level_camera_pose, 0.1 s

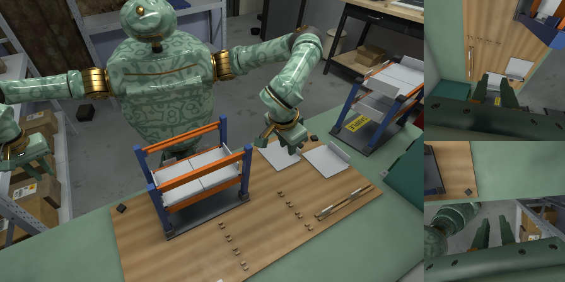R -514 517 396, 0 100 0, -81 0 -58, 21. L 195 487 444, 29 95 16, -45 -1 89, 25. Base. Camera 813, -3 71 70, 100 5 0
R372629349500600500419500442021 L549622361529595516455499589025 B500500500

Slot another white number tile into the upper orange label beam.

L559634358530594515455500589025
